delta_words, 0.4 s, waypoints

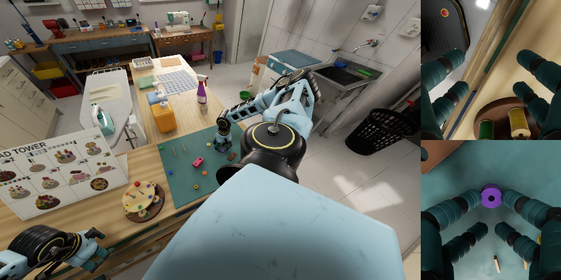R 69 657 484, 0 100 0, -97 0 -24, 17, tips 19 -16 131, 19 17 131, -19 12 129, -19 -11 129. L -375 607 16, 0 100 0, -78 1 62, 48, tips 19 32 131, 19 -32 131, -19 -32 131, -19 32 131. Base. Head -60 50. Camera 684, 0 77 63, 100 0 0

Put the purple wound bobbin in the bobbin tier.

R left 57 up 36 near 38 tipaway 0 close 15t500504499i500492498m500499500r500501500 L right 0 close 1t500500500i500500500m500500500r500501500 E500500
